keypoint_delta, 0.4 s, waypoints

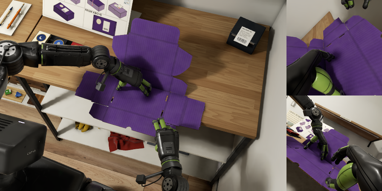R 55 1007 425, -16 71 69, -2 -70 72, 45, tips 15 17 124, 24 77 125, 6 77 126, -10 40 66, -22 39 59. L -33 1053 618, 4 100 6, -99 3 16, 96, tips 14 13 123, 24 -106 124, 7 -105 125, -10 -40 66, -21 -39 60. Base. Camera 1068, 1 87 49, 100 -1 0

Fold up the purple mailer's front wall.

R440559503520493517512487510t500500500i500500500m500500500r500500500l500500500 L501510499494498501494503500t502499501i500500500m499497501l500500499 B500500500
